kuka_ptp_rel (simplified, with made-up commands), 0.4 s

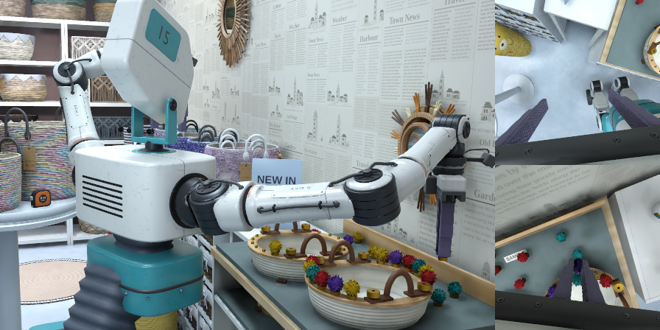R joints 116 71 -96 75 -87 110 -123, 441 -532 940, 1 -1 -100, -80 -60 0, 15. L joints -3 143 36 87 -33 111 -152, 327 296 1156, 0 0 -100, 0 -100 0, 128. Torso joints 215. Base. Camera -646 -1027 1274, 70 70 -14, 71 -70 2

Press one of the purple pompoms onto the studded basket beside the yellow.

R: PTP_REL {A1 5.26, A2 1.40, A3 1.74, A4 19.83, A5 9.25, A6 4.29, A7 31.70}
R: GRIP(0.7)
L: PTP_REL {A1 0.01, A2 0.05, A3 0.03, A4 -0.09, A5 0.03, A6 0.07, A7 -0.01}
